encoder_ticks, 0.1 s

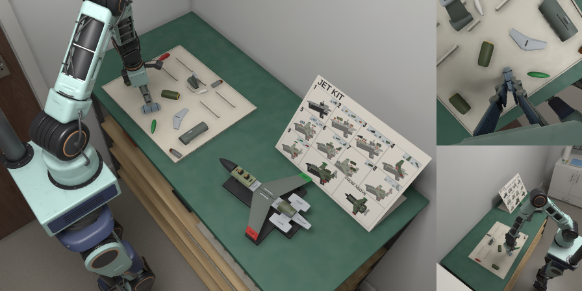R joints -17 40 24 119 -52 29 -76, 397 239 60, 13 -5 -99, -36 -93 0, 12. Torso joints 455. Base. Camera -74 -754 1203, 38 47 -80, 78 -62 0
1857,2507,2325,3404,1452,2373,1184,12,455,0,0,2048

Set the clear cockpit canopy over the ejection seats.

1850,2518,2316,3400,1443,2365,1192,39,455,0,0,2048
